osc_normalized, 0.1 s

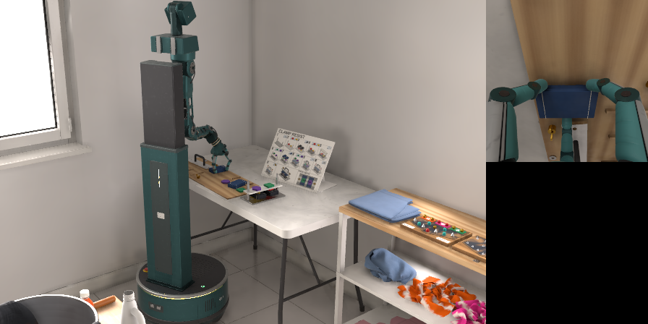R 376 -28 34, 0 0 -100, -54 84 0, 75, tips 0 -44 152, 38 22 152, -43 25 152. Base. Camera -2678 -1930 1288, 82 47 -32, 49 -87 0

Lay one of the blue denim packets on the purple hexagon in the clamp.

[-0.056, -0.081, 0.048, 0.001, 0.000, -0.087, 0.18, 0.000, 0.007, 0.000, -0.020, -0.009, -0.002, 0.020, -0.011, 0.003, 0.000, 0.000, 0.000]
